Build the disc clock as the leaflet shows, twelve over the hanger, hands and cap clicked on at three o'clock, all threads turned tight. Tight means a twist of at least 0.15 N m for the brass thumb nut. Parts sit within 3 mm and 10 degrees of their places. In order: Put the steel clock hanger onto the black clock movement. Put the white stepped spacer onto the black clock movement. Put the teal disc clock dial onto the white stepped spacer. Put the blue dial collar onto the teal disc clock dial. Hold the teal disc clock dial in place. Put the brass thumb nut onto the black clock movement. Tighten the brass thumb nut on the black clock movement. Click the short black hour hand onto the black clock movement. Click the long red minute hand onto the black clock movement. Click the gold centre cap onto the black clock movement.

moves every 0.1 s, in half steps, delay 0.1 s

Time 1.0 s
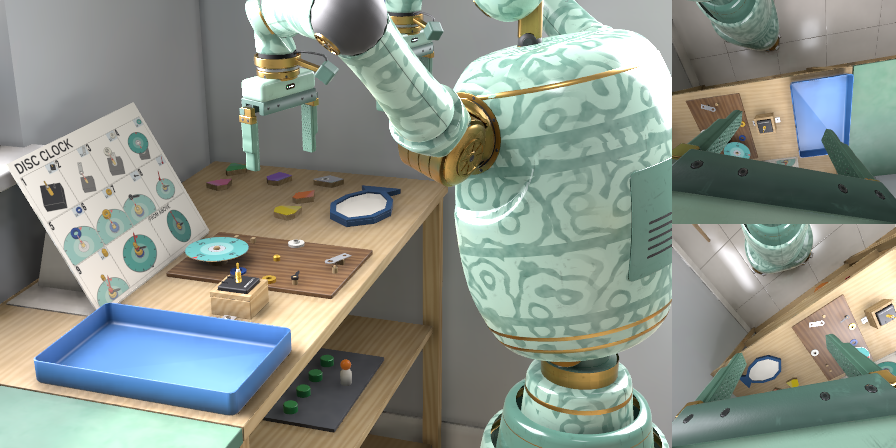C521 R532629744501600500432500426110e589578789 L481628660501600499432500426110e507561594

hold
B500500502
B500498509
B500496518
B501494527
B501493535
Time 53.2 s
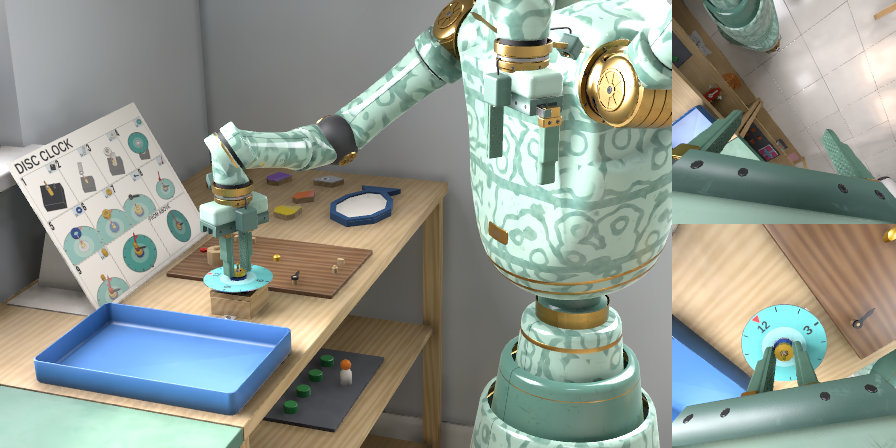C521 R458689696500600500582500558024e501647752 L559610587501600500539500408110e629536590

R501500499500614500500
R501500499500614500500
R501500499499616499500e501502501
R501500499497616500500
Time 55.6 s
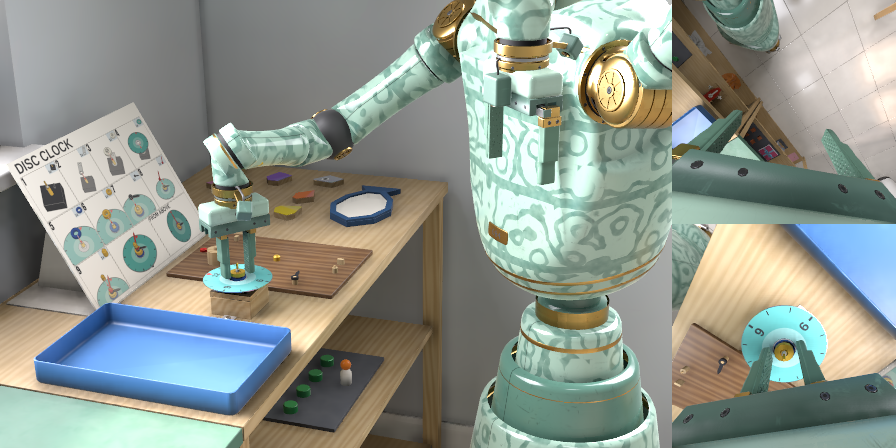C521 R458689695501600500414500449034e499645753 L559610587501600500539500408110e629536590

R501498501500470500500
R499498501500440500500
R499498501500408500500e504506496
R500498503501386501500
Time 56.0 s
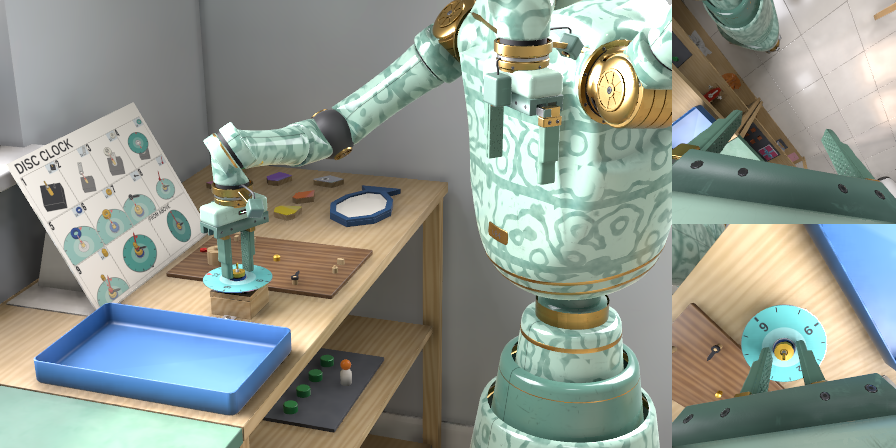C521 R458689695500600500433500426034e499645754 L559610587501600500539500408110e629536590

R501498501501378501500
R500498500501378501500
R500498500500378500500e504506496
R500498500500378500500
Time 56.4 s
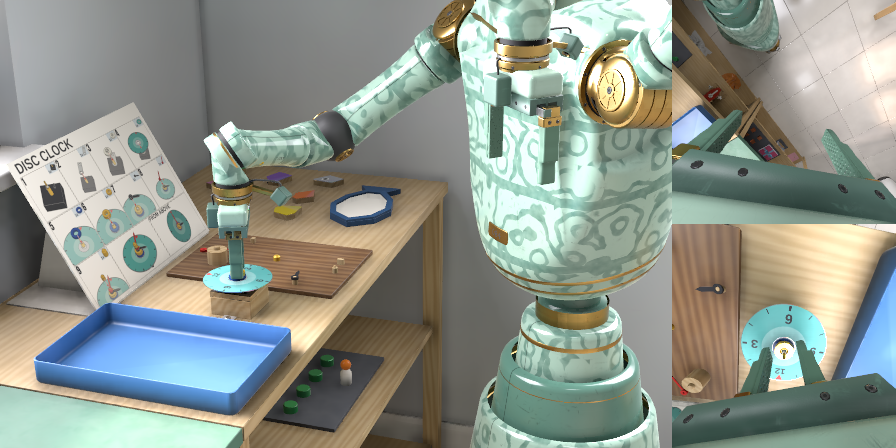C521 R458689695500600500513500401034e500645753 L559610587501600500539500408110e629536590

R501500501500378500500
R501500501501378501500
R501500501501378501500e506506497
R500498500501378501500
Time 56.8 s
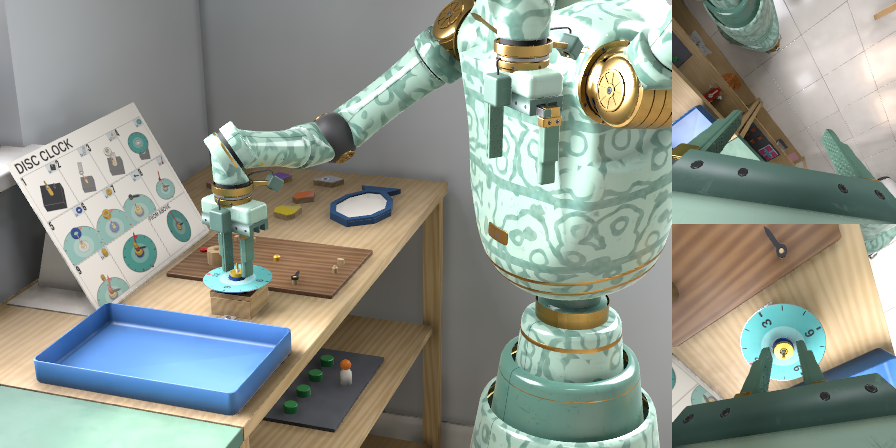C521 R458689695500600500585500447034e500646753 L559610587501600500539500408110e629536590

R500500500500378500500
R500500500500376500500
R501500501501376501500e506506497
R500498500500378503500
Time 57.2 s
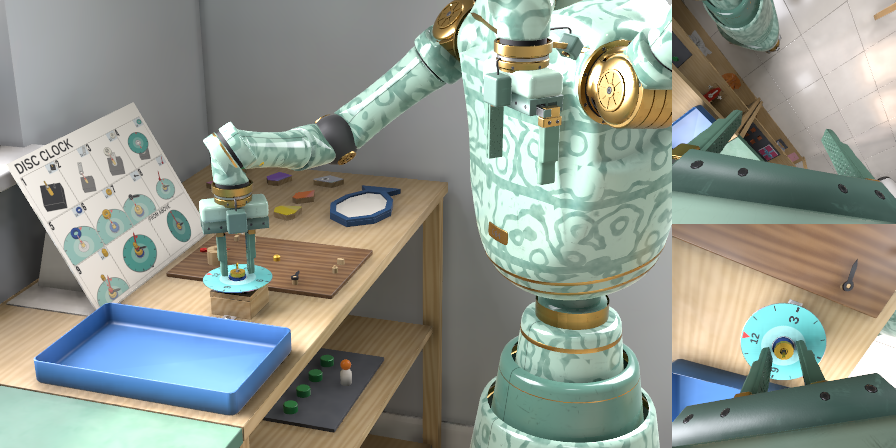C521 R458689695501600500598499521034e501647752 L559610587501600500539500408110e629536590

R501498499499378501500
R500498500500376500500e503504497
R500500500501376501500
R500500500501378501500
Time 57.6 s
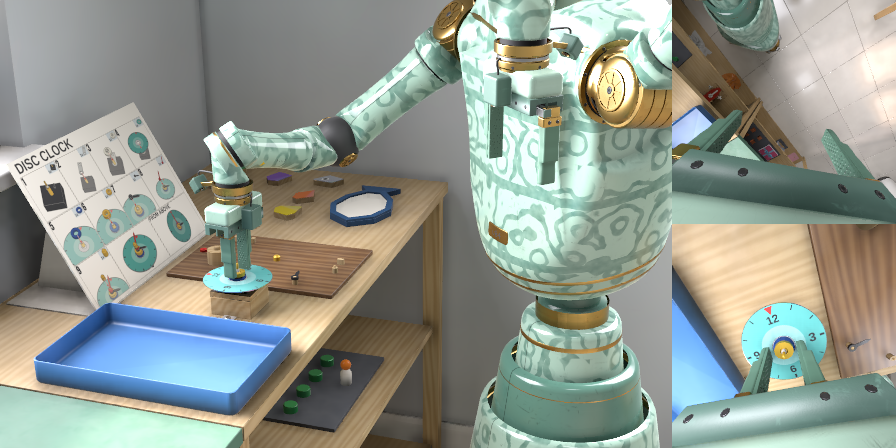C521 R458689695500600500536500593034e501648751 L559610587501600500539500408110e629536590

R501500501500380503500
R501498501500398500500e504504498
R501500501500426500500
R500500500500458500466
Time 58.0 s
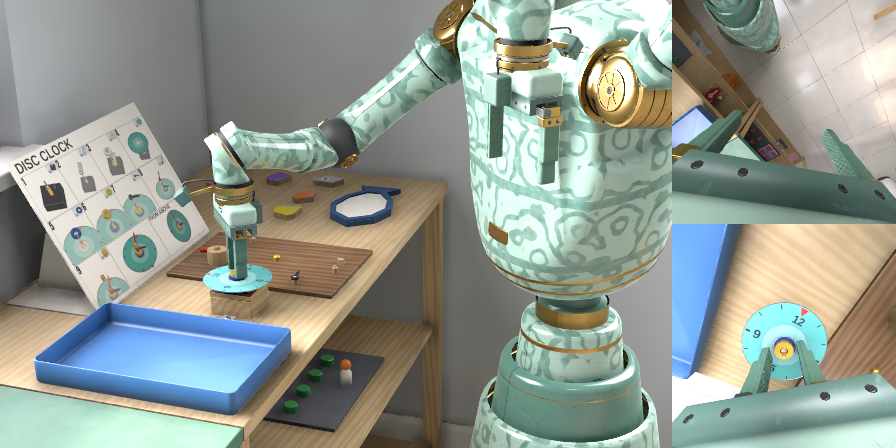C521 R458689695500600500460500592034e502648751 L559610587501600500539500408110e629536590

hold
R500498500500496500500
hold
hold
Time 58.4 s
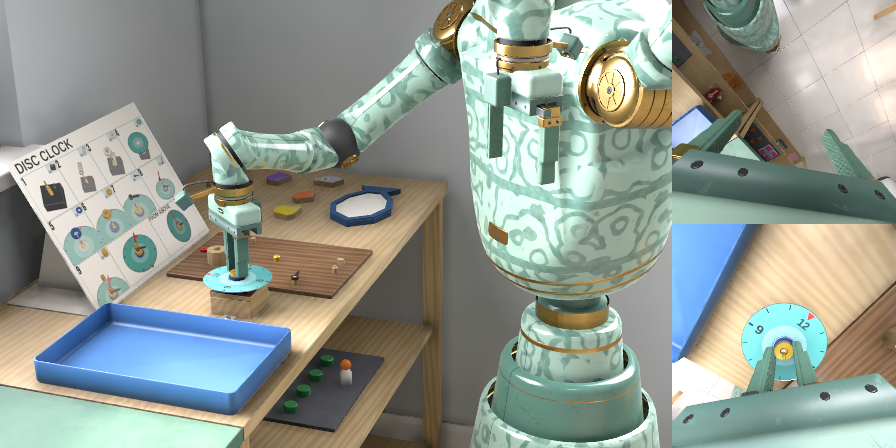C521 R458689695500600500449500586024e502648751 L559610587501600500539500408110e629536590

hold
R500498500500518500500
R501498501500542500500
R501498501500572500500
R500498500499596501500e501500501
